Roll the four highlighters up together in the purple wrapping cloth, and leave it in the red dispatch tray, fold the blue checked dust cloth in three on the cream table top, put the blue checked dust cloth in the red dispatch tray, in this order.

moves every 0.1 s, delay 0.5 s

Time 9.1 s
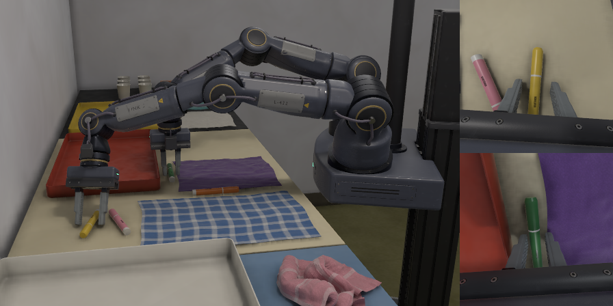C518 R458628598500600501598500518026e518542641 L421628514499587450400500503042e497554541

hold
hold
R502498501 L502497500
R502489501 L502489500
R501479501 L502479501
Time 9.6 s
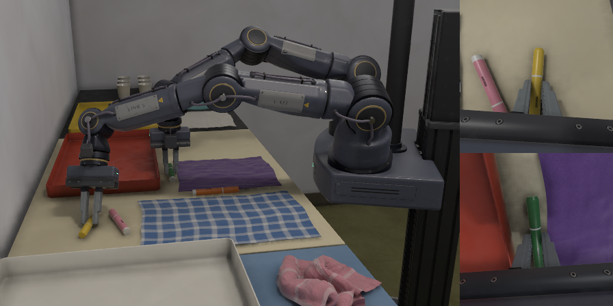C518 R458628598500600501598500518015e518541641 L421628515498587450400500503015e497553541

R501471500 L502471501
R501470500 L502469501
R501474501 L501473501
R501483501 L501482501
R501492500
R501497500 L502497500
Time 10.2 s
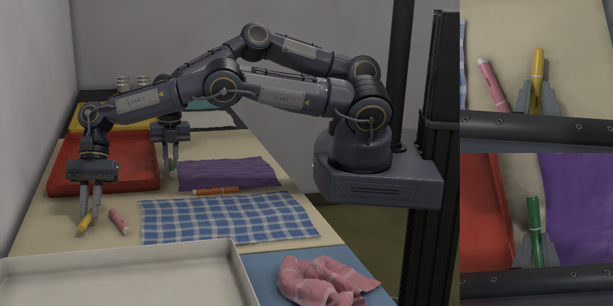C518 R458621598500600501598500518015e519538641 L421621515498587450400500503015e498549541

hold
hold
B500500501
B501497509
B502492524
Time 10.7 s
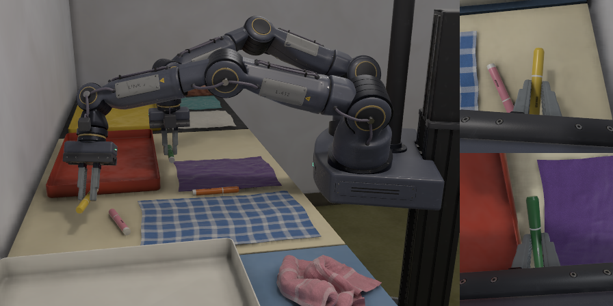C518 R458613598500600501598500518015e520534641 L421613515498587450400500503015e499545541

B504487541
R502499501 L502498501 B505483554
B507480564
B507478570
B508477571
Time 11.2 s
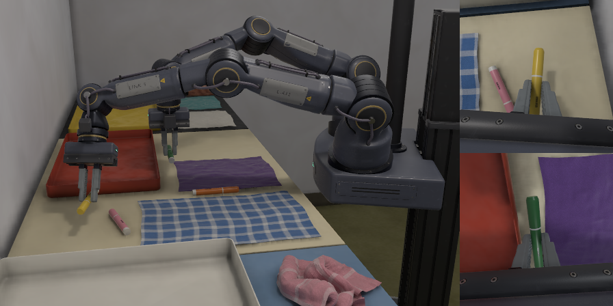C518 R457613595500600501598500521015e519534640 L423613510500587450400500500015e500545539

B507479565
B506482555
B504487543
B502492527
hold
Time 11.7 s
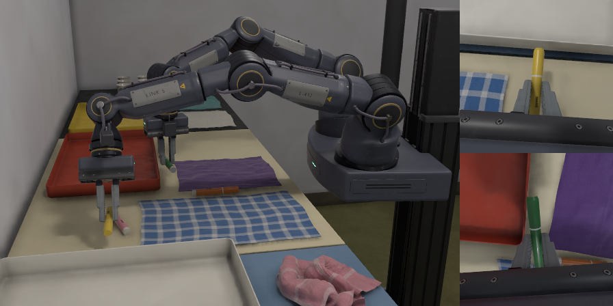C518 R459613573500600501590500543015e508534630 L444613482511587451403500477015e513545527

hold
hold
hold
R507499508500502500500
R514499516500504500500
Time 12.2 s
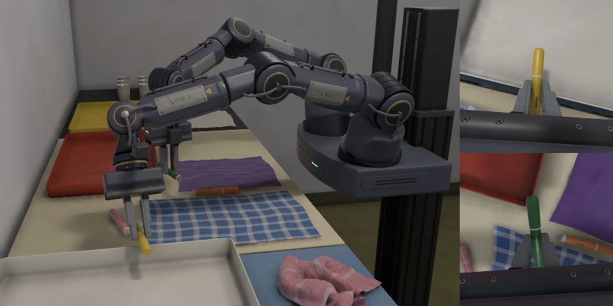C518 R462613560499600501584500554015e503534623 L459613468517587453406499465015e521545522

R525499529499508500500
R534500539499511500500
R541500547500513500500
R544501549500514499500
R544503549500514499500
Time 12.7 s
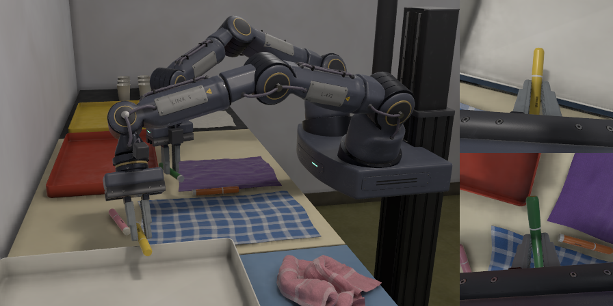C518 R464613563499600501586500552015e503531627 L459613468517587453406500465015e521545522

R542507547500513499500
R536516540500512499500
R529524531500509499500
R516526517501505499500
R508524508501502500510
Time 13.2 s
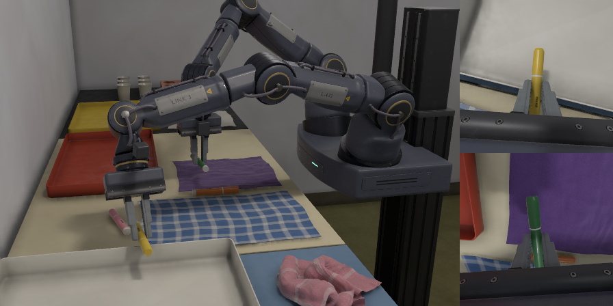C518 R484614585499600500595501531015e510512646 L459613469517587453406500465015e521545522

R503517502500501500509
R501509501
R500503501
hold
hold
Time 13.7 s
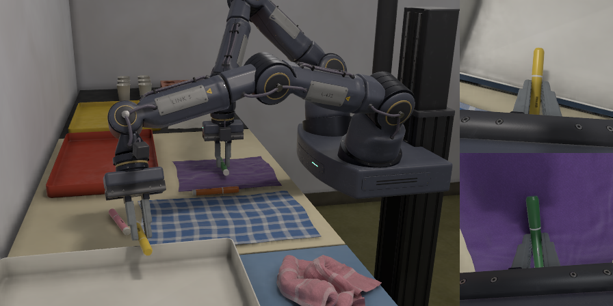C518 R495625599500600500598500518015e512509650 L459613469517587453406500465015e521545522

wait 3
R501495500 L504499509
R501489500 L508499519500501500500
R501480503 L513498535
R502473507500500500528 L517499548500502500500
R503473520 L520499557500502500500
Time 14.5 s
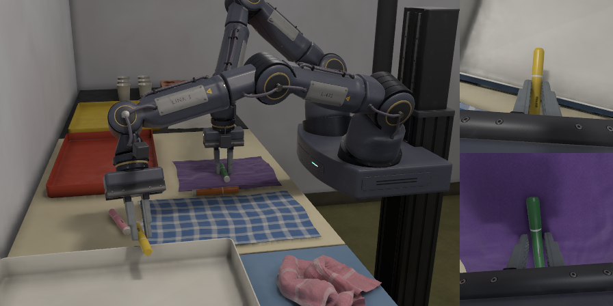C518 R495628599500600500599500517024e511510649 L459613469517587453406500465015e521545522

R504476534 L522499559500502500500
R506483549 L522499560501502500500
R508490557 L522499559501502499500
R508494560 L522499559500502499500
R508495562 L522500560500502499500
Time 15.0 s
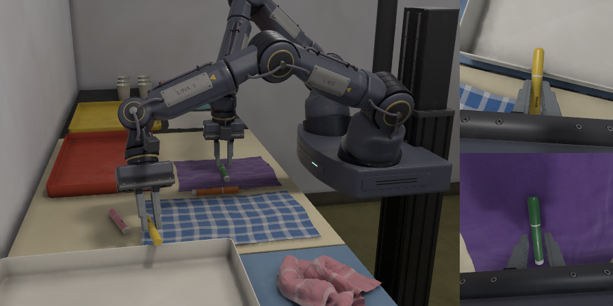C518 R496619601500600500598500517024e516504655 L464613484516587453406499467015e525527529

R508496561 L521499559500502500500
R509496562 L522499559501502500500
R508495559 L522499558501502500500
R508495555 L522500558500502499500
R506497542 L521500559500503499500
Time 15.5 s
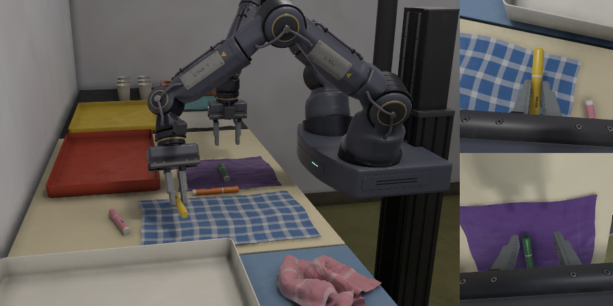C518 R498613627500600500598500517052e529496675 L475613515514586452404499471015e530514542

R504498527 L521500558
R502499512501499500500 L521499557501502500500
R501499504 L522500559500502500500
L522500557500502500500
L522500557501502500500
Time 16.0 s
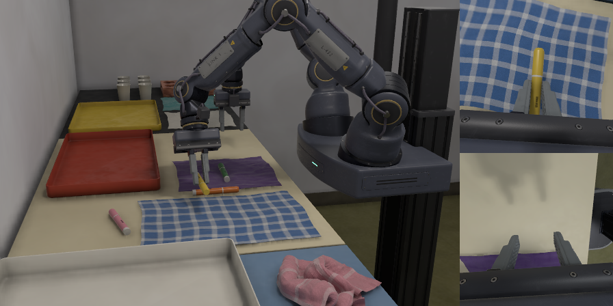C518 R502611658500600499599500517052e545492687 L485613546512586451403500475015e532509556

L521502556501503500500
L520507554
R501499499 L517517544500502499500
L513525533
L507527518
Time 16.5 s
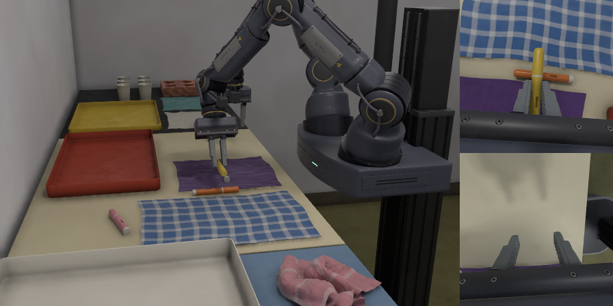C518 R502611663500600500598500518052e546492688 L496613576510586451402499479015e534508572

L503523507501500501510
L502515501500500501509
L501508500
hold
L500501499
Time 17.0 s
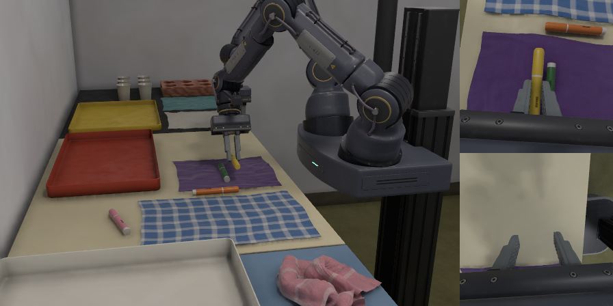C518 R502611663500600500598500518052e546492688 L504621600509586451402500482015e533516586

hold
hold
L501499499
hold
hold
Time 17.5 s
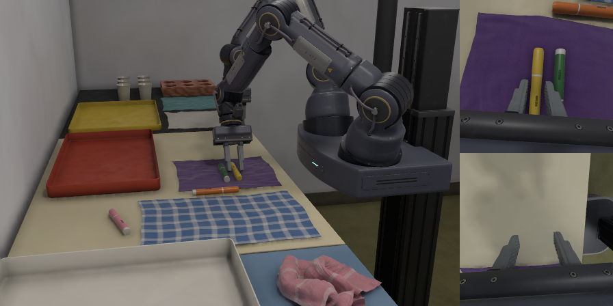C518 R502610663500600500598500518052e546492688 L504627601509586450402500482024e531519588

hold
hold
R501499498 L501499498
L501500497
hold
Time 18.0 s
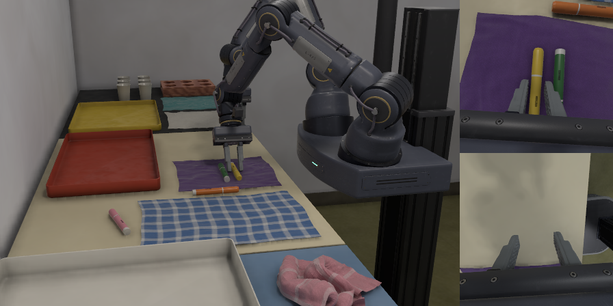C518 R502610663500600500598500518052e546492688 L504627601509586450402500482024e531519588

hold
hold
L501495502
L500490505
L499481508501500500500
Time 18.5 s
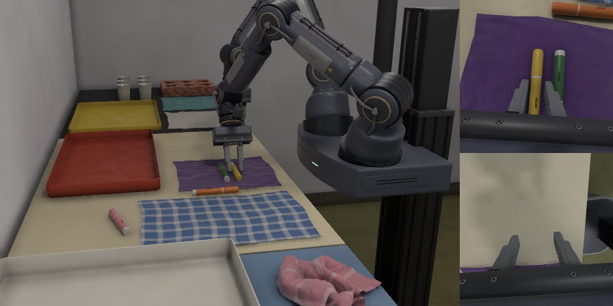C518 R502610662500600500598500518052e546492688 L504627600509586450402500482024e531518588

L496476508502500500518
L490474499504499501500
L483476485508498503500
L476483468512496504500
L470491456514496505500
L466497449515495505500
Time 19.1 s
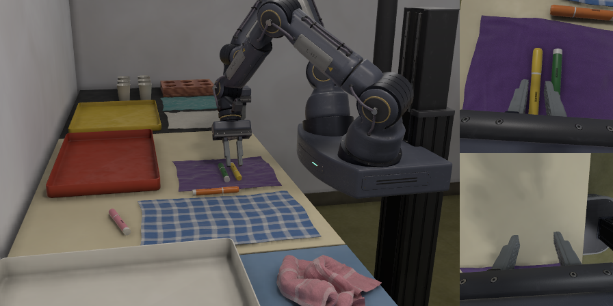C518 R502610663500600500598500518052e546492688 L503621603508587452402500482024e533516587

R501500499 L465500449515495506500
L466501450515495506500
L466500450515496506500
L466499450516496506500
L465499449516495506500
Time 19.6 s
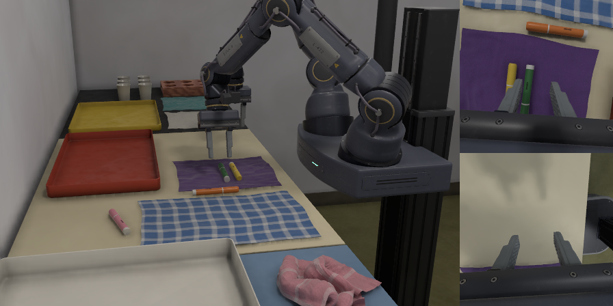C518 R502610662500600500598500518052e546492688 L490614587505596471403497476042e534508565

L465499449516495506500
L465499450516495506500
L465499449515495506500
L466499450515496505500
R501499500 L466499451515496506500
